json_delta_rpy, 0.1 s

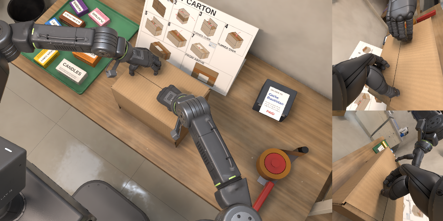R 512 -60 226, 26 3 -96, 3 100 3, 13, tips 12 26 104, 17 51 105, 3 52 105, -10 52 102, -23 54 92. L 552 74 224, 1 -1 -100, -68 73 -1, 63, tips 12 0 104, 19 -75 106, 3 -78 105, -11 -78 102, -24 -79 90. Base. Camera 192 -288 1182, 29 22 -93, 60 -80 0

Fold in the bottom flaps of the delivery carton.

{"right": {"grip": 0.23, "thumb": {"thumb_x": -0.3, "thumb_y": 0.9, "thumb_z": -0.4}}, "left": {"grip": 0.76, "index": {"index_x": -0.3, "index_y": -1.5, "index_z": -0.7}}}
